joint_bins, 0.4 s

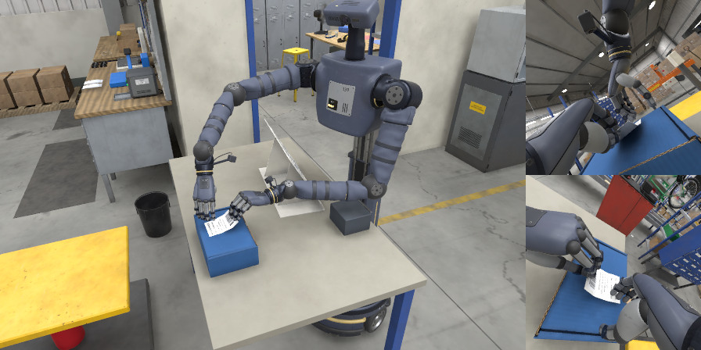R joints 84 21 -111 55 114 -40 -27, 672 -113 941, -8 -9 -99, 62 78 -12, 54, tips 15 12 125, 21 82 126, 4 81 125, -12 82 122, -28 84 109. L joints 19 4 -43 82 -59 -27 75, 631 -38 943, 73 -21 -65, -63 17 -76, 0, tips 15 -42 124, 21 -53 125, 4 -53 124, -13 -49 121, -27 -52 109. Torso joints 799. Base. Camera 1184 844 1720, -53 -67 -51, -77 64 -5

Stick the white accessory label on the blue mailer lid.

116 113 133 106 128 128 122 144 128 128 128 128 128 128 128 128 128 128 128 128 128 128 128 128 129 127 128 126 128 129 0 128 128 128 128 128 128 128 128 128 128 128 128 128 128 128 128 128 128 128
